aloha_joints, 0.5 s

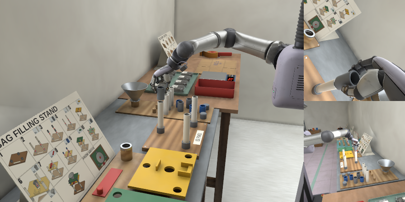R joints 103 31 80 96 -112 -66 61, 571 -5 212, 2 -1 -100, 98 18 2, 27, tips 13 18 104, 20 57 105, 5 57 105, -8 36 47. Torso joints 766. Base. Camera 262 1096 617, 28 -89 -37, -95 -30 -1
[1.795, 0.549, 1.404, 1.676, -1.962, -1.143, 1.064, 0.33, 0.013, 0.018, 0.104, 0.020, 0.057, 0.105, 0.005, 0.057, 0.105, -0.008, 0.036, 0.047, 0.766, 0.000, 0.000, 0.000]

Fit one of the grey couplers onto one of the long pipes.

[1.777, 0.548, 1.385, 1.679, -1.988, -1.120, 1.083, 0.15, 0.014, 0.033, 0.101, 0.019, 0.050, 0.103, 0.005, 0.049, 0.103, -0.008, 0.035, 0.048, 0.766, 0.000, 0.000, 0.000]
